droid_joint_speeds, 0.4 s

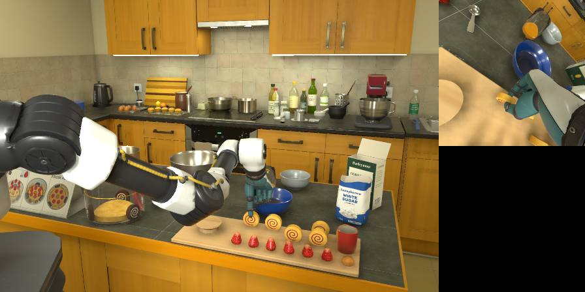R joints 33 45 59 34 -75 7, 473 -619 55, -20 11 -97, 86 -47 -23, 4, tips 15 32 124, 16 58 125, 6 44 72, -10 40 64, -21 39 58. Torso joints 446. Base. Camera -592 -362 557, 96 -14 -25, -15 -99 -1

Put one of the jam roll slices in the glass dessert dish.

[0.06, 0.05, 0.35, 0.01, -0.39, 0.22, 1.00, 0.001, 0.003, 0.001, 0.002, -0.003, 0.000, 0.000, 0.000, -0.006, 0.000, 0.000, -0.008, -0.001, 0.000, -0.008, 0.000, 0.000, 0.000, 0.000]
